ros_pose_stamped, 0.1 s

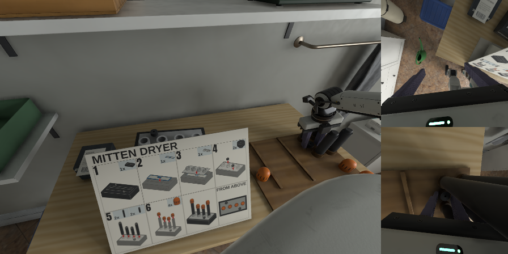R 270 -754 32, -8 -28 -96, -50 -82 28, 41. L 381 260 275, 0 0 -100, 20 -98 0, 128. Base. Head -32 42. Camera 141 -44 569, 63 -39 -67, -53 -85 0
right_pose: {position: {x: 0.2700, y: -0.7544, z: 0.0316}, orientation: {x: 0.955, y: -0.260, z: -0.004, w: 0.145}}
right_gripper: {position: 0.0411}
left_pose: {position: {x: 0.3807, y: 0.2597, z: 0.2753}, orientation: {x: -0.995, y: -0.099, z: 0.001, w: 0.001}}
left_gripper: {position: 0.1280}
base: {forward: 0.0000, left: 0.0000, turn_left: 0.000}
head: {pan: -0.559, tilt: 0.734}

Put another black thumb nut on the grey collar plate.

right_pose: {position: {x: 0.2700, y: -0.7544, z: 0.0317}, orientation: {x: 0.955, y: -0.260, z: -0.004, w: 0.145}}
right_gripper: {position: 0.0011}
left_pose: {position: {x: 0.3807, y: 0.2596, z: 0.2753}, orientation: {x: -0.995, y: -0.099, z: 0.001, w: 0.001}}
base: {forward: -0.0001, left: 0.0000, turn_left: 0.000}
